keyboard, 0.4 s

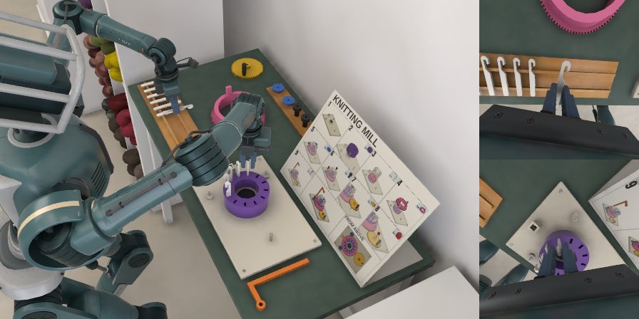R 21 1035 914, 0 100 0, 100 0 -9, 14. L -202 1062 1167, 9 100 -4, 28 -6 -96, 11. Base. Camera 1143, 0 74 67, 100 0 0

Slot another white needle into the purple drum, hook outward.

R> a2 r27 i2 q6 L> d41 r24 s48 k4 e20 l10 x11
